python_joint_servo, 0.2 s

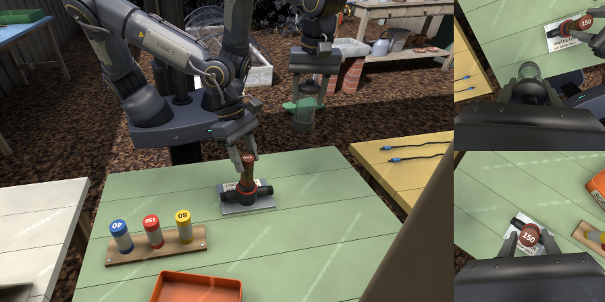R joints -16 43 20 90 -47 44 33, 538 35 142, 34 18 -92, 45 -90 -1, 48. L joints -45 34 -58 78 9 80 138, 499 219 260, 0 0 -100, -55 -84 0, 52. Torso joints 459. Base. Camera 1003 -191 559, -75 28 -60, 37 93 -2
right.servo_j([-0.283, 0.759, 0.343, 1.569, -0.824, 0.772, 0.573])
right.gripper.move(0.048)
left.servo_j([-0.789, 0.595, -1.019, 1.360, 0.151, 1.393, 2.408])
left.gripper.move(0.052)
torso.move(0.459)
base.move(0.000, 0.000, 0.000)

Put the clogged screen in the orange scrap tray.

right.servo_j([-0.273, 0.804, 0.342, 1.554, -0.862, 0.747, 0.594])
left.servo_j([-0.790, 0.594, -1.019, 1.360, 0.151, 1.394, 2.409])
left.gripper.move(0.042)
